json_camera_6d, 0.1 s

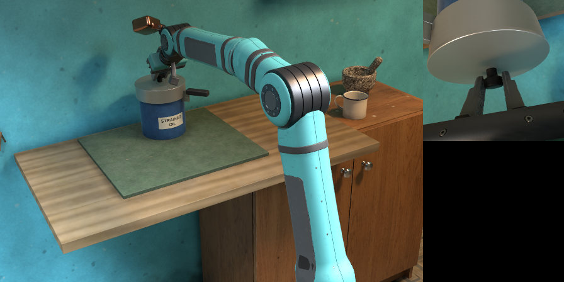R -164 -208 1833, -32 35 88, -88 24 -41, 27. Base. Camera 827, -4 -90 -44
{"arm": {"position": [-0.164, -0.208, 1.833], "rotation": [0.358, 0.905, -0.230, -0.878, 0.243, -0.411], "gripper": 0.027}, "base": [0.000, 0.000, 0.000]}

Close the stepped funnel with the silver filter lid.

{"arm": {"position": [-0.164, -0.207, 1.833], "rotation": [0.360, 0.904, -0.230, -0.878, 0.244, -0.411], "gripper": 0.060}, "base": [0.000, 0.000, 0.000]}
